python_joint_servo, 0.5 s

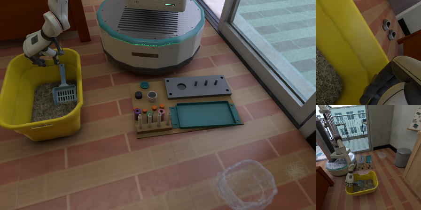R joints 42 56 101 90 -37 -59, 420 -492 165, -34 -13 -93, 37 -93 -1, 40, tips 27 17 177, 30 77 178, 6 79 178, -15 57 154, -33 64 143. Torso joints 24. Base. Camera 1213 119 895, -62 -2 -78, -9 100 4
arm.servo_j([0.734, 0.975, 1.768, 1.571, -0.649, -1.026])
arm.gripper.move(0.040)
arm.move_thumb(0.027, 0.017, 0.177)
arm.move_index(0.030, 0.077, 0.178)
arm.move_middle(0.006, 0.079, 0.178)
arm.move_ring(-0.015, 0.057, 0.154)
arm.move_little(-0.033, 0.064, 0.143)
torso.move(0.024)
base.move(0.000, 0.000, 0.000)

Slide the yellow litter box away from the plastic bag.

arm.servo_j([0.742, 0.977, 1.773, 1.544, -0.635, -1.006])
arm.move_thumb(0.027, 0.017, 0.176)
arm.move_little(-0.031, 0.063, 0.145)
base.move(0.000, 0.000, -0.001)
